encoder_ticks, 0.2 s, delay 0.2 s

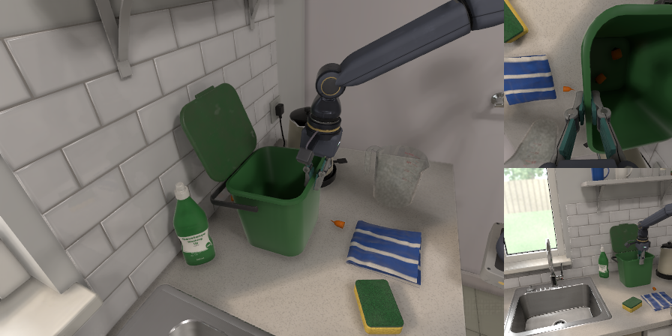R joints 6 19 29 100 -12 56 104, 518 121 1089, 12 2 -99, 97 22 12, 9. Camera 259 586 1477, 58 -61 -54, -76 -64 -10
2119,2266,2373,3191,1910,2688,3233,9

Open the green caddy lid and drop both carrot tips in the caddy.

2117,2242,2376,3221,1917,2675,3239,0
